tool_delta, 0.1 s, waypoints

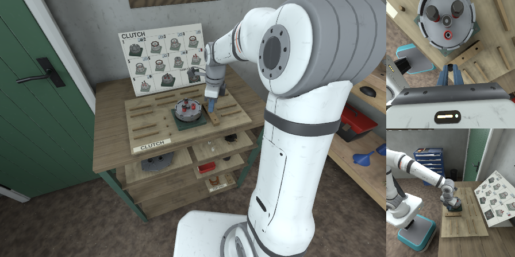R 75 470 524, 0 100 -1, 24 1 97, 12. Camera 569, 0 76 66, 100 0 0

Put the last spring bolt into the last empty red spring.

R542501470500500400488
